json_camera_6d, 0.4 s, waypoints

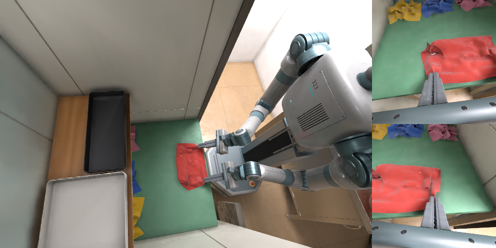R 89 129 1073, -75 24 62, 5 -91 41, 2. L 116 306 1000, -74 35 57, -13 -92 38, 2. Base. Camera 1850, 12 -40 -91
{"right": {"position": [0.089, 0.129, 1.073], "rotation": [-0.662, -0.335, -0.671, 0.047, -0.911, 0.409], "gripper": 0.002}, "left": {"position": [0.116, 0.306, 1.000], "rotation": [-0.658, -0.207, -0.724, -0.131, -0.915, 0.380], "gripper": 0.002}, "base": [0.000, 0.000, 0.000]}

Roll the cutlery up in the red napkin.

{"right": {"position": [0.066, 0.113, 1.027], "rotation": [-0.715, -0.326, -0.618, 0.066, -0.912, 0.406], "gripper": 0.003}, "left": {"position": [0.092, 0.291, 0.953], "rotation": [-0.708, -0.175, -0.684, -0.134, -0.918, 0.374], "gripper": 0.002}, "base": [0.000, 0.000, 0.000]}
